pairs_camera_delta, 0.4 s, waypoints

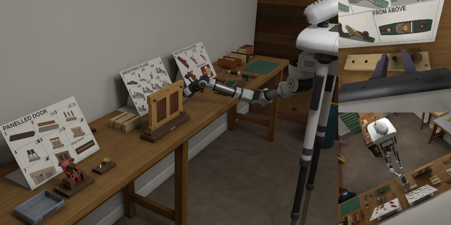R 54 -106 2417, -74 40 54, 41 -37 83, 32. Base. Camera 931, 0 -91 -41

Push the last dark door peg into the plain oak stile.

position x=+0 y=+0 z=+0 grip=-32
